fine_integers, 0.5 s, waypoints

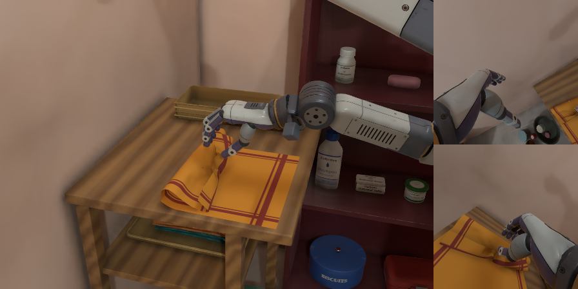R 525 -272 82, 53 0 -85, 85 0 53, 28, tips 15 25 125, 21 68 125, 4 68 126, -13 67 121, -28 69 109. L 617 -103 503, 0 0 -100, -100 0 0, 96, tips 15 12 123, 21 -106 124, 4 -106 125, -13 -107 122, -28 -104 102. Camera 270 531 538, 27 -84 -47, -95 -30 -1
52465,-27230,8182,19084,19049,5469,2755,1521,2528,12474,2089,6797,12533,432,6769,12565,-1266,6750,12139,-2757,6909,10934,61723,-10331,50269,-22223,22206,2,9600,1508,1198,12309,2108,-10567,12423,400,-10621,12530,-1252,-10688,12155,-2814,-10439,10221

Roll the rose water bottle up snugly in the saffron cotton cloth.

57186,-26030,9911,18970,18936,5600,2663,1540,2583,12492,2091,6757,12539,437,6753,12570,-1263,6823,12138,-2714,6982,10927,61812,-10327,50197,-22224,22211,10,9600,1508,1198,12309,2108,-10567,12423,400,-10621,12529,-1252,-10688,12155,-2814,-10439,10221
